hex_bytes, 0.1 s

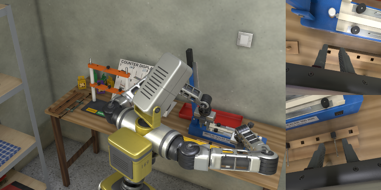R 523 1184 1320, 22 87 44, 89 0 -46, 41. L 350 1167 1482, 12 97 23, 88 0 -47, 27. Base. Camera 1294, 0 54 84, 100 0 0

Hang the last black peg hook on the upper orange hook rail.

800800800800800800A0B80680C808800800800C0A800800800
